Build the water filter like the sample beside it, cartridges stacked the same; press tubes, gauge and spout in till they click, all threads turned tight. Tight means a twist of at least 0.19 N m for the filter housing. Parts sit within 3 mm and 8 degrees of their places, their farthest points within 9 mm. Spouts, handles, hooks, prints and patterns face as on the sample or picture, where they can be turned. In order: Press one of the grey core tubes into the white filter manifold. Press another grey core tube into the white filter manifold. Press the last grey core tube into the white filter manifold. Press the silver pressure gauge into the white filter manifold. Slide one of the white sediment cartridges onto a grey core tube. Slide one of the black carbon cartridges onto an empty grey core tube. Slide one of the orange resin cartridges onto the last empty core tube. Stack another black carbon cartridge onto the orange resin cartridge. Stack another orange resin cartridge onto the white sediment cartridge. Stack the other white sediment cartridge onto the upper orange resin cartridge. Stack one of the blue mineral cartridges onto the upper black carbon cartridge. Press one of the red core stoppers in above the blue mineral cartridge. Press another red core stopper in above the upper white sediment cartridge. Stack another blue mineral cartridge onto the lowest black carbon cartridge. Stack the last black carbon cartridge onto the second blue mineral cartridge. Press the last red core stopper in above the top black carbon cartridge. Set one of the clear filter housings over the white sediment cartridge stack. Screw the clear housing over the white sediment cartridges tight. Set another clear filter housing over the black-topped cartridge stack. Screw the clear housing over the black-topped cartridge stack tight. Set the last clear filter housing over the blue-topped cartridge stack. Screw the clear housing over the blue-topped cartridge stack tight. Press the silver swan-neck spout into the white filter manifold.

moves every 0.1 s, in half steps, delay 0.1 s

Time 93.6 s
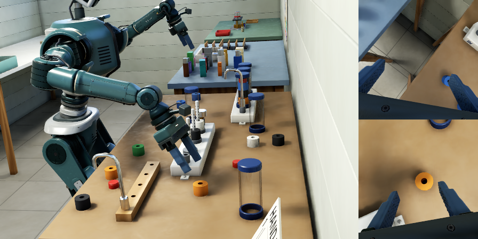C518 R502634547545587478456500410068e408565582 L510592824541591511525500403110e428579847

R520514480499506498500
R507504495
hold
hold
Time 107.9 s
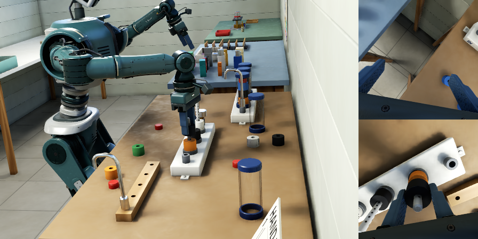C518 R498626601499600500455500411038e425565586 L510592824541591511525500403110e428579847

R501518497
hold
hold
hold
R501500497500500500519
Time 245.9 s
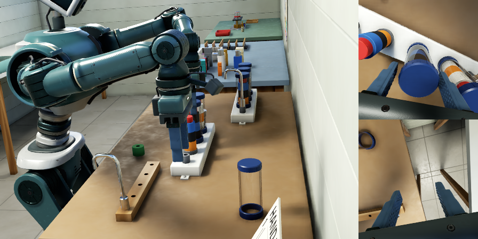C518 R493594479500600500480500402059e424557505 L504613623500600500480500598069e495547698

L500500500499390498500e496482500
L500500500500392500500
L500500500500390500500
L502498499499390498500
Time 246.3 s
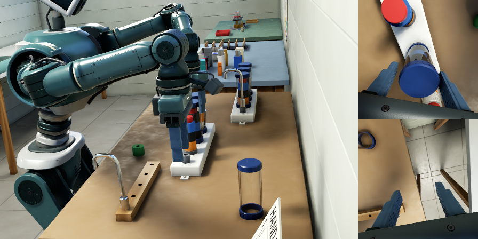C518 R493594479500600500480500402059e424557505 L504613623500600500410500543069e495544697

L500500500499388498500e494478496
L500500500499390498500
L500500500499392498500
L500500500500392500500
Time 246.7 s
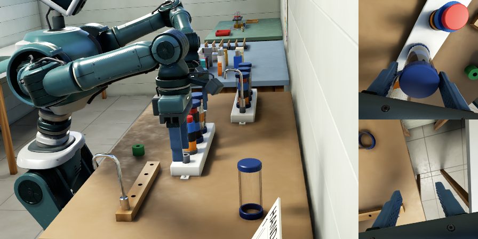C518 R493594479500600500480500402059e424556505 L504613623500600500404500472069e493540696

L500500500500392500500e492476491
L500500500499390498500
L500498500501390497500
L500498500500392500500
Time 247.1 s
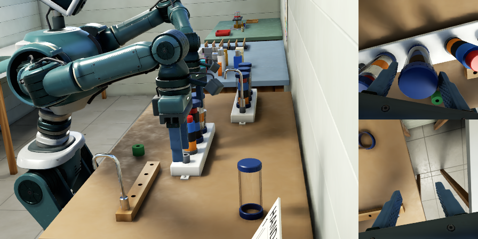C518 R493594479500600500480500402059e424557505 L504613623500600500455500411069e492535695

L500500500500390500500
L500500500500390500500e485472487
L500500500499390498500
L500498500501390497500
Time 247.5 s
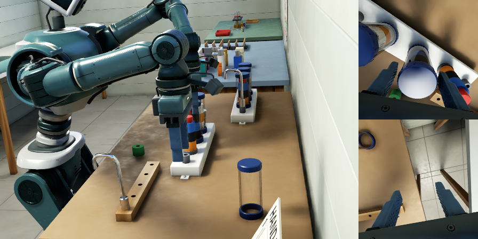C518 R493594479500600500480500402059e424557505 L504613623500600500544499410069e489529692

L500500500502390499500
L500500500500392500500
L501500502500402500500
L500498500500440500500
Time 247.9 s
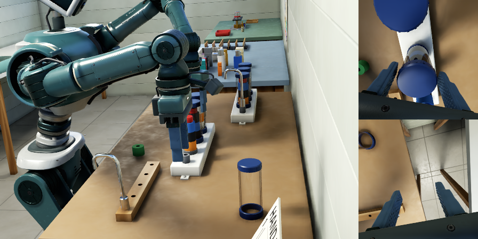C518 R493594479500600500480500402059e424557505 L504613623500600500595500468069e486524689

hold
hold
L501502502500500500481
hold
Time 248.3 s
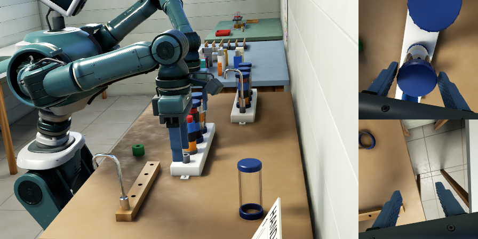C518 R493594479500600500480500402059e424557505 L504613623500600500597500477068e485524688

hold
hold
L504500498499512498500
L504500498499550498492
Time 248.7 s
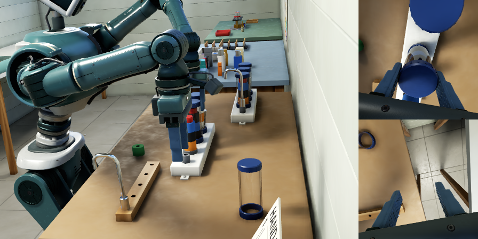C518 R492594479500600500480500402059e424557505 L503613624500600500597501476056e485524688

L504500498500586500500
L504500498500602500500
L504500498500608500500
L504500498498608501500
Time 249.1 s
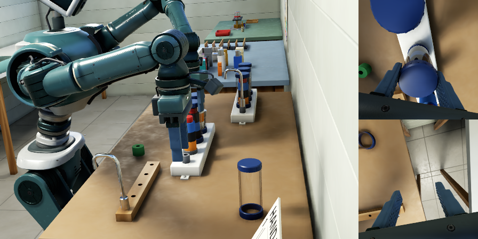C518 R492594479500600500480500402059e424557505 L503613624500600500558500418056e489529692

L504500498499610503500e512522512
L504502498501608502500
L504502498501608502500
L504502498501606502500
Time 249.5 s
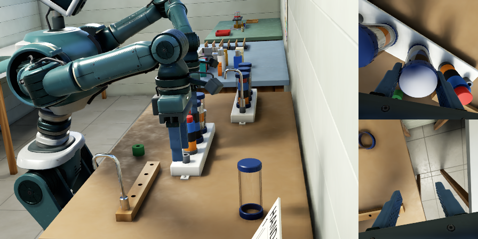C518 R492594479500600500480500402059e424557505 L503613623500600500492500400056e491534694

L504502498501608502500
L504502498500608500500
L504502498500608500500
L504502498501608502500e506516504
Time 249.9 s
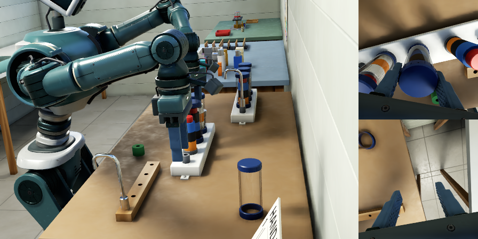C518 R492594479500600500480500402059e424557505 L503613624500600500423500436056e493539696

L502502499501606502500
L502502499501606502500
L502502499501608502500
L502502499501608502500
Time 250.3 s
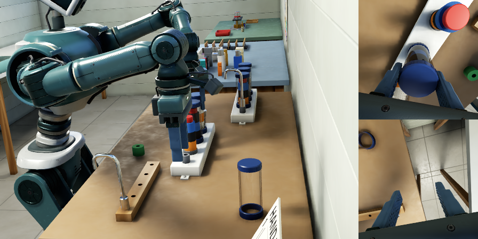C518 R493594479500600500480500402059e424557505 L504613624501600500400501510056e494543697

L502502499501608502500e504516500
L502502499502608504500
L502502499502600504500
L502502499502578504500
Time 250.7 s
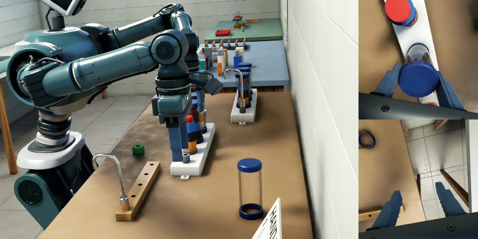C518 R492594479500600500480500402059e424557505 L504613624501600499444501583056e495546698

L502502499502552504500
L502502499503528503500
hold
hold
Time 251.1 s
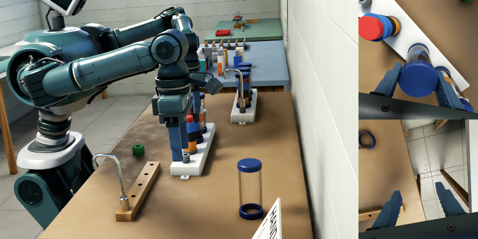C518 R492594479500600500480500402059e424557505 L504613623501600499464501593056e495548699

L502500499503504501518
hold
hold
hold
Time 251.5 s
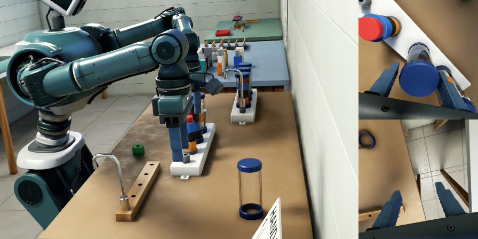C518 R493594479500600500480500402059e424557505 L504613623500600499465501594073e495548698

hold
hold
hold
hold
R518508516500500500505 L501470502
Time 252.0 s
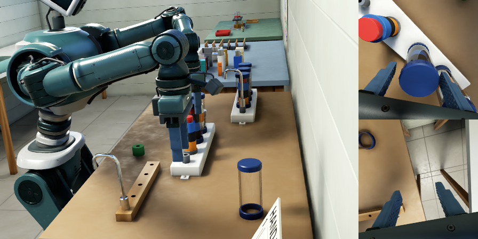C518 R493594479500600500480500402059e424557505 L504612623500600500465500594074e495548698

R539516533500500500510 L500440504500498500500e490466507
R557522549 L503438516499488503500
R565526559500500500505 L504454529498478505500
R569530563 L505472537498468505500
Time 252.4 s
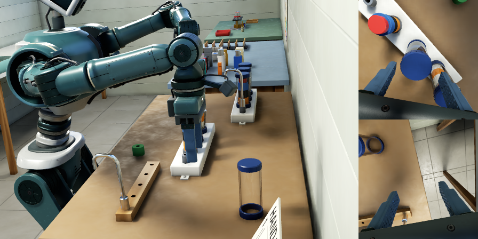C518 R504599489500600500480500402074e433558509 L504601627498600499457500591074e493542702

R571530563500502500505 L506486539496464506500
R570530561 L505494541496464506500
R570528561499500498505 L506496543496464506500
R569528562 L506494543496462506500
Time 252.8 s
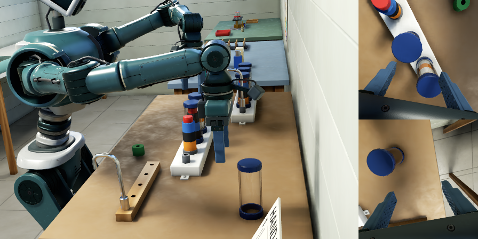C518 R519605502500600500479500402084e446559517 L506599636495600495435500576074e491542712

R567528558 L506494543493462505500
R552522545 L508496542493464505500
R535514530 L506496543493464505500e477500547
R517506514 L506496543495462504500
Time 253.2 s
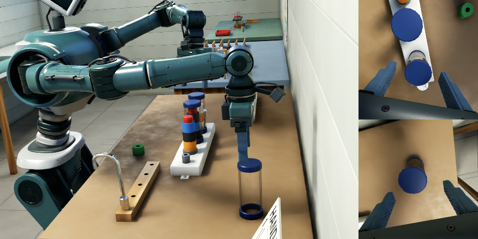C518 R531610512500600500479500402084e457561528 L507598645493599488416500554074e487543723

R506502504500500500503 L508494542495462502500
L508496542493464503500
L508496542493464503500
L508496542493464503500
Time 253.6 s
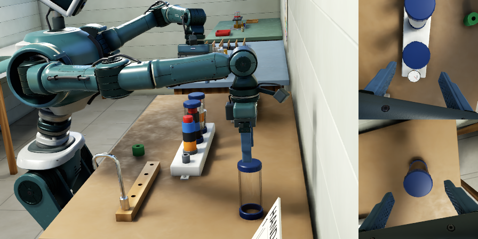C518 R531611513500600500479500402087e458561529 L509597655495598482404500528074e481545734

L509494544494462501500
L509494544494462501500
L510494544494464501500
L510496544493464499500
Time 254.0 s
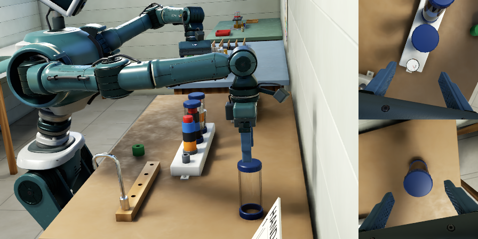C518 R531611513500600500479500402087e458561529 L511595666501597475400500497074e474548743

L510496544493462499500
L510496544493462499500e462508534
L510494544493464499500
L510494544493464499500
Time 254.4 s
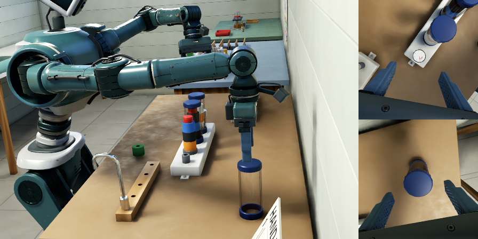C518 R531611513500600500479500402087e458561529 L514594675510595471405500469074e465550751

L510496544492464497500
L511496545494462496500
L511494545494462496500
L511494545494464496500
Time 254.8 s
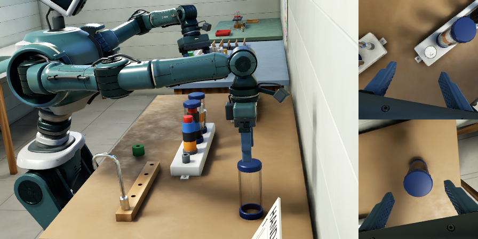C518 R531611513500600500479500402087e458561529 L516593684519593470416500446074e457555757

L511494545496464495500
L511496545496464495500
L511496541496466495500
L507496532497474497500
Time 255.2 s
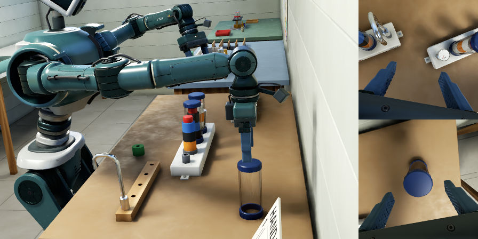C518 R531611513500600500479500402087e458561529 L519592694530591473433500426074e450559761

L505498522498482496500
L503500512
L502500504500498500500
hold
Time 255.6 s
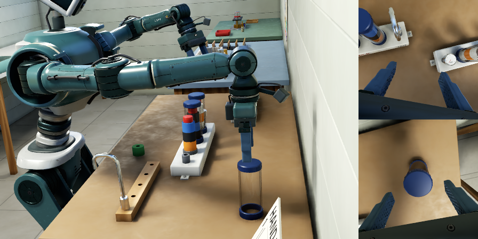C518 R531611513500600500479500402087e458561529 L519592697534591474440500420074e448560762

hold
R502522499500500500492
R504542498500500500484
R504552498
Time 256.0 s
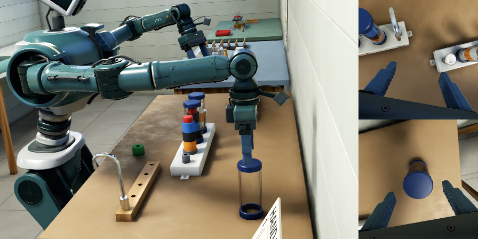C518 R532616513500600500479500402071e458563529 L519592697534591474439500420074e448560762

R502548499
R500542500
R500530500
R500514500
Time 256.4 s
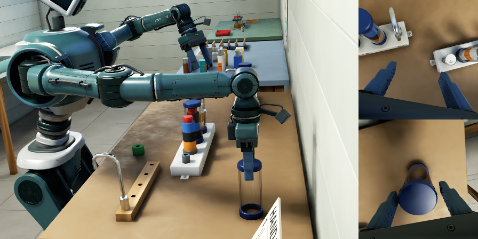C518 R532624513500600500479500402071e458567529 L519592697534591474439500420074e448560762

R500504500
hold
R500500500500500500479
hold
hold
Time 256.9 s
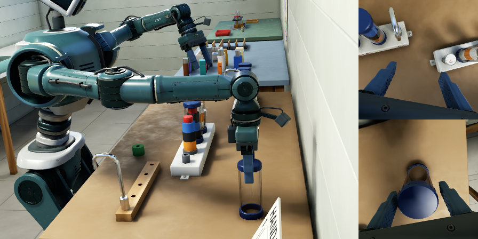C518 R532625513500600500479500402056e458568529 L519592697534591474439500420074e448560762

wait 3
R500500500500500500493
hold
hold
R500500500500500500504
hold
hold
R496474511500498500500
R490450526500496500500
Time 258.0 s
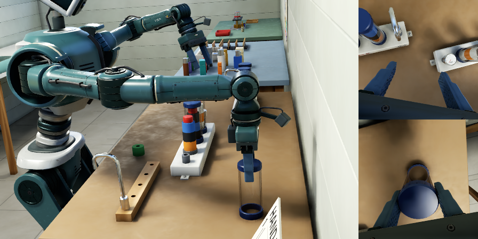C518 R532624513500600500479500402055e458567528 L519592697534591474439500420074e448560762

R478442554500490500500
R467452578500484500500
R461454589501482502500
R458456593503482501500
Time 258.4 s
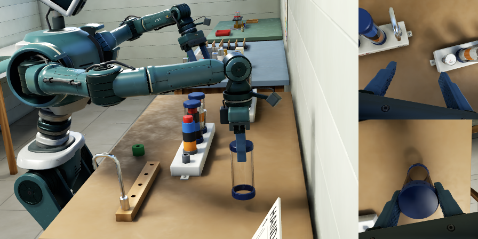C518 R527613526501600499488499401055e451562521 L519592697534591474439500420074e448560762

R460456592503482501500
R460456592501482502500
R461456591501482502500
R461456591501482502500e506476508
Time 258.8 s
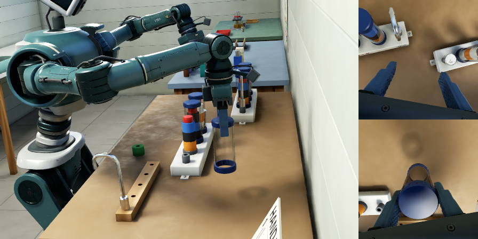C518 R518603545500600500501500400055e449559519 L519592697534591474439500420074e448560762

R460456594501482502500e510474513
R460456594500482500500e514478516
R461456591500482500500e519474522
R462456589501482502500e521470528
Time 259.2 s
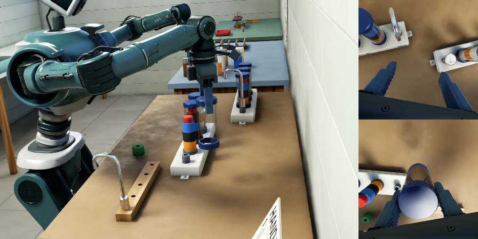C518 R510593566501600500515499401055e451554523 L519592697534591474439500420074e448560762

R461456591501482502500e518456531
R463458586500484500500e516456532
R470466570500486500500e516470530
R480476548500490500500
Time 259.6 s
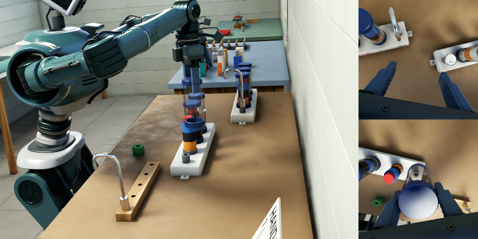C518 R502583586500600499529499404055e455546530 L519592697534591474439500420074e448560762

R491488524
hold
hold
hold
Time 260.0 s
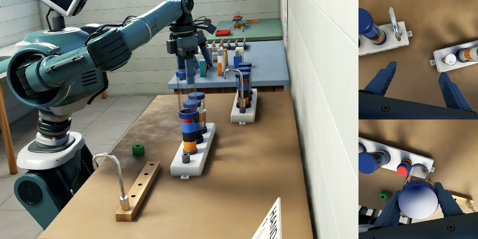C518 R500582589500600500531499405055e456545531 L519592697534591474439500420074e448560762

hold
R497500523
R496502545
R494506555500498500500
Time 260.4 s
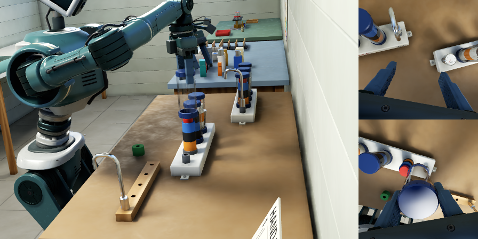C518 R500582594500600500530500405055e458544534 L519592697534591474439500420074e448560762

R496518550
R498546529
R500572509
R500586500
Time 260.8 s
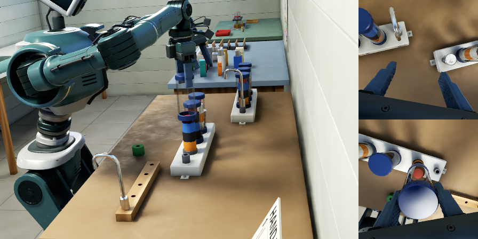C518 R499591601500600500531500405055e461548537 L519592697534591474439500420074e448560762

R499586498
R500578500
R500564500
R500544500
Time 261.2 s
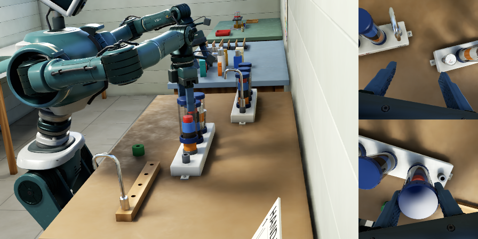C518 R499608601500600500531500405055e462556535 L519592697534591474439500420074e448560762

R500528500
R500520500
R500520500
hold
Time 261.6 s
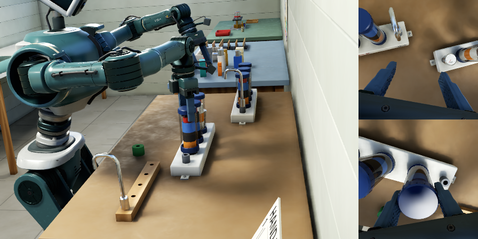C518 R499613601501600500531500405055e463559535 L519592697534591474439500420074e448560762

R499508498
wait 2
R499508498501540502500
R499508498501578502500e501496502
R499506498501592502500e501494502
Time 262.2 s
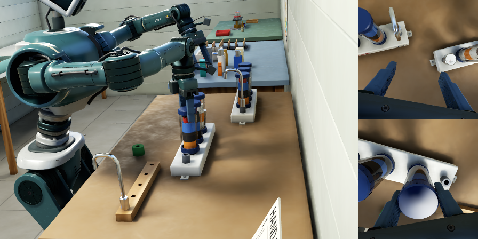C518 R499613601501600500504500400055e463558535 L519592697534591474439500420074e448560762

R499506498501592502500
R499506498503594501500
R499506498503594501500
R499506498503594501500
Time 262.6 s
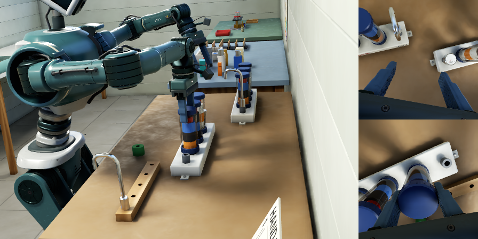C518 R499613601500600499447499415055e463557536 L519592697534591474439500420074e448560762

R499504498503592501500e496492495
R499504498504594500500
R499504498504594498500
R501504497502592499500
